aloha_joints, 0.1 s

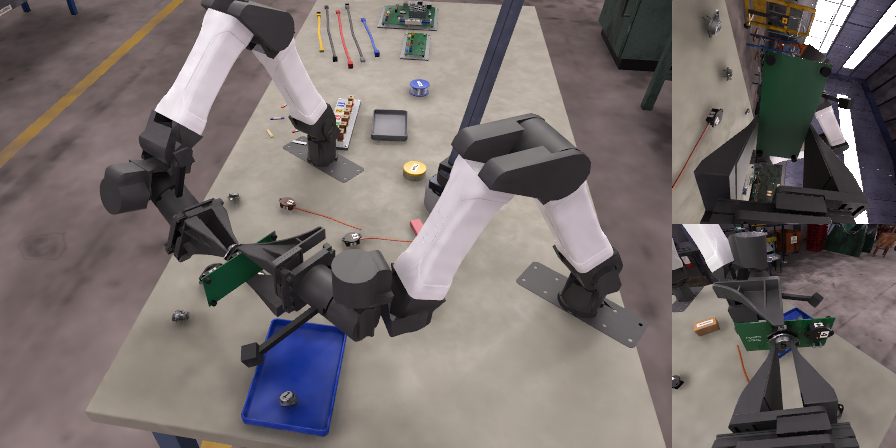R joints 4 26 105 27 21 103, 451 -95 140, 6 94 -34, 99 0 17, 18. L joints 28 33 123 -66 28 -91, 447 -57 125, -1 -100 0, -1 0 100, 59. Camera 728 402 676, -53 -52 -67, -70 72 -1
[0.495, 0.583, 2.146, -1.151, 0.482, -1.590, 0.79, 0.078, 0.457, 1.831, 0.471, 0.373, 1.795, 0.24]

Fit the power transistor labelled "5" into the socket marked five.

[0.494, 0.583, 2.146, -1.151, 0.481, -1.590, 0.72, 0.078, 0.455, 1.833, 0.470, 0.377, 1.800, 0.11]
